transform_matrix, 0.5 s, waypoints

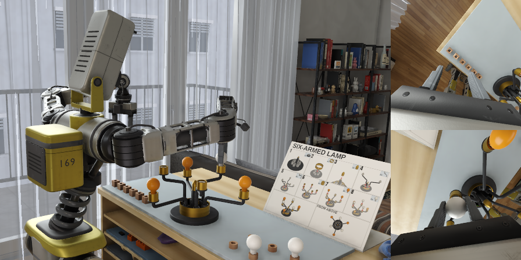R 550 -91 211, -2 1 -100, -84 -54 1, 44. L 391 349 268, 0 1 -100, 43 -90 0, 60. Base. Camera -585 -1176 613, 66 73 -18, 74 -67 3
right matrix: 0.536 -0.844 -0.021 0.550 -0.844 -0.537 0.007 -0.091 -0.017 0.014 -1.000 0.211; gripper: 0.044
left matrix: 0.902 0.432 0.001 0.391 0.432 -0.902 0.005 0.349 0.003 -0.004 -1.000 0.268; gripper: 0.060
base: 0.000 0.000 0.000

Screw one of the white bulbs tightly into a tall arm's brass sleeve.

right matrix: -0.480 -0.877 -0.020 0.549 -0.877 0.480 0.005 -0.091 0.005 0.020 -1.000 0.209; gripper: 0.042
left matrix: 0.902 0.432 0.001 0.391 0.432 -0.902 0.005 0.349 0.003 -0.004 -1.000 0.267
